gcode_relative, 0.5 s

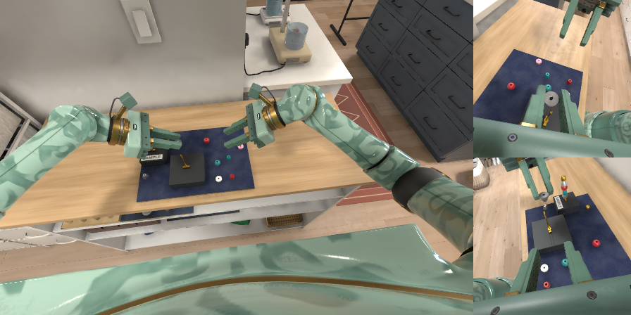R 431 -32 179, 6 82 -57, 100 -7 2, 35. L 439 114 179, 11 -81 -58, -99 -13 0, 20. Base. Camera 101 -9 621, 51 -7 -86, -13 -99 0

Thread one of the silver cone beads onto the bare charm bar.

T2 G91 G1 X-7.4 Y2.5 Z-15.1 A0.0 B0.0 C0.0 S17.2
